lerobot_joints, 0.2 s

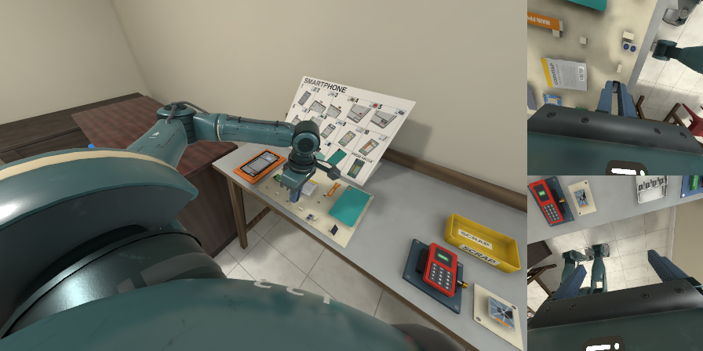R joints 113 77 -81 119 -69 114 -133, 331 -340 258, 0 0 -100, 0 -100 0, 110. L joints 78 54 -85 112 81 -88 -31, 420 220 42, 0 0 -100, -100 -1 0, 11. Torso joints 351. Base. Camera 91 55 461, 54 49 -68, 67 -74 0
{"right_j1.pos": 112.7, "right_j2.pos": 76.9, "right_j3.pos": -81.5, "right_j4.pos": 119.2, "right_j5.pos": -69.3, "right_j6.pos": 113.7, "right_j7.pos": -132.9, "right_grip.pos": 100, "left_j1.pos": 77.6, "left_j2.pos": 53.6, "left_j3.pos": -84.7, "left_j4.pos": 112.4, "left_j5.pos": 81.4, "left_j6.pos": -88.1, "left_j7.pos": -30.7, "left_grip.pos": 10, "t1.pos": 351.3, "forward.pos": 0.0, "left.pos": 0.0, "turn_left.pos": 0.0}

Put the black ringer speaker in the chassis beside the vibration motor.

{"right_j1.pos": 112.7, "right_j2.pos": 76.9, "right_j3.pos": -81.5, "right_j4.pos": 119.1, "right_j5.pos": -69.3, "right_j6.pos": 113.7, "right_j7.pos": -132.9, "right_grip.pos": 100, "left_j1.pos": 77.4, "left_j2.pos": 60.0, "left_j3.pos": -83.6, "left_j4.pos": 111.9, "left_j5.pos": 82.6, "left_j6.pos": -87.8, "left_j7.pos": -37.6, "left_grip.pos": 8, "t1.pos": 351.3, "forward.pos": -0.1, "left.pos": -0.1, "turn_left.pos": 0.0}
